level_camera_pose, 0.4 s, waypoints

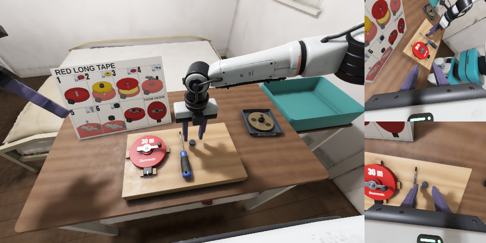R 41 472 322, 0 100 0, 99 0 16, 46. L -326 295 280, 69 71 -13, 55 -63 -55, 46. Base. Head -8 50. Camera 1345, 0 77 64, 100 0 0
R510618330500600500599500516046 L419574320569571487555437445046 B500500500 E500500

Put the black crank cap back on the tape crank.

R510623330500600500599500516040
